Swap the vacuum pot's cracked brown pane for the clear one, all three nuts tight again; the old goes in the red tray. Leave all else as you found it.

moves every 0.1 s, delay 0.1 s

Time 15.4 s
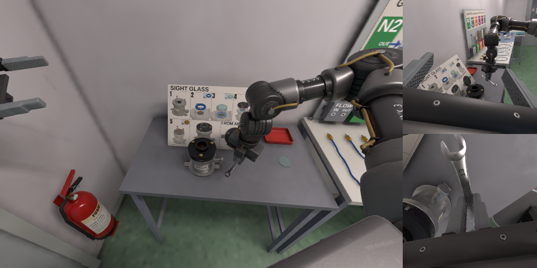C543 R530633355492598517567518428012e589542349 L418543338594496533532535412110e356582262

R438480487503546515500e435472510
R437483487502543516500e429475505
R441491487501537514500
R447498489501530513500
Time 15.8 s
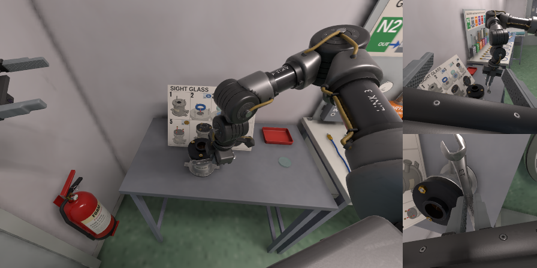C543 R506626351486595528510529405012e563534352 L418543338594496533532535412110e357582262

R463508492501521510500
R479513495500513506500
R493511498500506503500
hold
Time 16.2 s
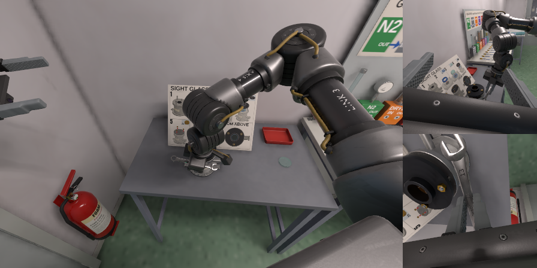C543 R492629348483593533481530406012e550537352 L418543338594496533532535412110e357582262

hold
hold
hold
R493495507498498498500
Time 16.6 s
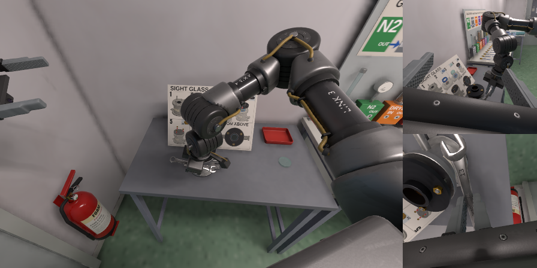C543 R492629348483593533480530407012e550537352 L418543338594496533532535412110e356582262

R484489516496495495500
R473483527491490491500
R466480533487486489500
R463480536485484489500e464483489
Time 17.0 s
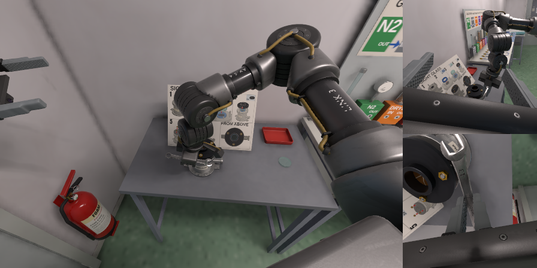C543 R483624357490597521494520402012e545534351 L418543338594496533532535412110e356582262

R464483535486484490500e451485485
R469491531488486492500e447496484
R475504525491489495500
R484517517495493497500
